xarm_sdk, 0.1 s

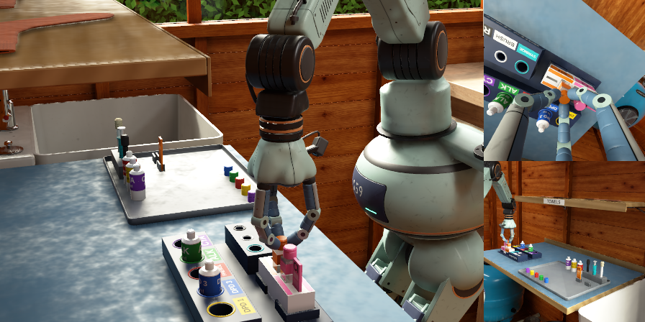R 410 397 101, -1 2 -100, -2 100 2, 14, tips 0 -15 146, 13 7 146, -14 7 146. Base. Camera 718 1226 512, -27 -91 -32, -96 29 -1
arm.set_servo_cartesian([409.5, 396.8, 101.1, 178.7, -0.4, -178.9])
arm.set_gripper_position(84)
arm.move_thumb(0.0, -14.8, 146.0)
arm.move_index(12.7, 6.9, 146.3)
arm.move_middle(-13.9, 7.4, 145.6)
base.move(0.0, 0.0, 0.0)

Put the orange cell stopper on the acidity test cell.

arm.set_servo_cartesian([409.5, 396.7, 100.3, 178.7, -0.3, -178.9])
arm.set_gripper_position(0)
arm.move_thumb(0.0, -9.2, 143.4)
arm.move_index(6.1, 3.0, 143.3)
arm.move_middle(-7.3, 3.0, 142.2)
base.move(-0.2, -0.1, 0.0)
